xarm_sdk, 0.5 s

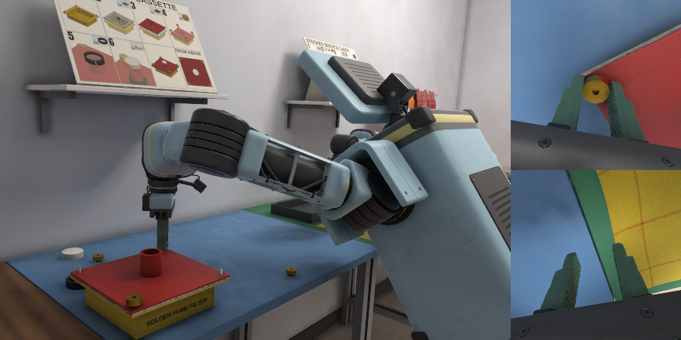R 397 -199 91, 0 -1 -100, -9 -100 1, 35. L 491 437 89, 0 0 -100, -75 66 0, 26. Base. Camera -293 997 410, 66 -74 -15, -74 -67 4
right.set_servo_cartesian([397.2, -199.2, 90.6, 179.5, 0.2, -4.9])
right.set_gripper_position(274)
left.set_servo_cartesian([490.6, 436.5, 89.2, -179.9, 0.2, -131.2])
left.set_gripper_position(203)
base.move(0.0, 0.0, 0.0)

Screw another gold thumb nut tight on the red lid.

right.set_servo_cartesian([397.4, -199.2, 90.4, 179.5, 0.2, -4.9])
left.set_servo_cartesian([490.7, 436.5, 89.2, -179.9, 0.2, -171.5])
left.set_gripper_position(175)
base.move(-0.2, 0.0, 0.0)
